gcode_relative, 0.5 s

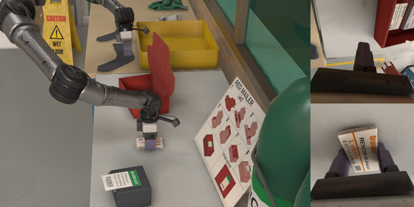R 520 -407 815, 0 0 -100, -2 -100 0, 58. L 457 126 949, 7 -30 -95, 3 -95 30, 0. Camera 413 -1868 1827, 8 86 -50, 100 -8 1

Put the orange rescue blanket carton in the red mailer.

T1 G91 G1 X0.2 Y0.2 Z3.5 A0.0 B0.0 C0.0 S52.8
T2 G91 G1 X0.0 Y0.0 Z0.0 A0.0 B0.0 C0.0 S0.4
